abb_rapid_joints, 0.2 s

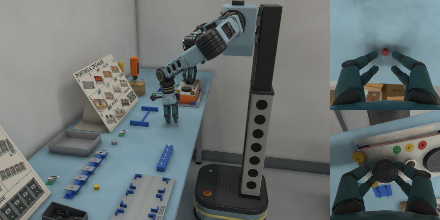R joints 57 40 -87 130 58 -92 9, 294 -89 94, 0 -1 -100, 17 98 -1, 39, tips 19 -27 130, 19 28 131, -19 29 131, -19 -27 131. L joints 66 80 -104 116 -106 65 -45, 312 342 25, -14 -1 -99, 8 -100 0, 29, tips 19 22 130, 19 -23 130, -19 -23 130, -19 22 131. Torso joints 756. Base. Camera 64 1582 597, 21 -90 -39, -98 -22 -1
T_ROB_R: MoveAbsJ [56.7,40.4,-87.1,130.2,58.5,-92.1,8.6], vmax, fine, tool0;
T_ROB_R: g_MoveTo 38.7;
T_ROB_R: Set_thumb [18.8,-26.7,130.3];
T_ROB_R: Set_index [18.6,28.2,130.5];
T_ROB_R: Set_middle [-18.6,28.9,130.6];
T_ROB_R: Set_ring [-18.6,-27.3,130.9];
T_ROB_L: MoveAbsJ [66.4,79.9,-103.8,116.5,-106.1,65.1,-45.0], vmax, fine, tool0;
T_ROB_L: g_MoveTo 28.9;
T_ROB_L: Set_thumb [18.9,21.9,130.5];
T_ROB_L: Set_index [18.6,-23.1,130.3];
T_ROB_L: Set_middle [-18.6,-22.7,130.4];
T_ROB_L: Set_ring [-18.6,22.4,130.6];
Set_torso [755.9];
Set_base [0.0,0.0,0.0];

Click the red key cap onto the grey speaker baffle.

T_ROB_R: MoveAbsJ [55.9,40.4,-87.9,129.5,57.3,-91.2,8.3], vmax, fine, tool0;
T_ROB_R: g_MoveTo 23.7;
T_ROB_R: Set_thumb [17.8,-7.6,125.0];
T_ROB_R: Set_index [20.6,-3.7,117.5];
T_ROB_R: Set_middle [-16.6,-3.1,118.6];
T_ROB_R: Set_ring [-16.6,4.7,117.9];
T_ROB_L: MoveAbsJ [68.7,78.5,-108.1,115.1,-106.9,62.8,-44.5], vmax, fine, tool0;
T_ROB_L: g_MoveTo 27.3;
T_ROB_L: Set_thumb [18.9,21.8,130.5];
T_ROB_L: Set_index [18.6,-22.7,130.2];
T_ROB_L: Set_middle [-18.6,-22.6,130.3];
T_ROB_L: Set_ring [-18.6,22.2,130.5];
Set_torso [756.8];
Set_base [0.0,0.1,0.0];
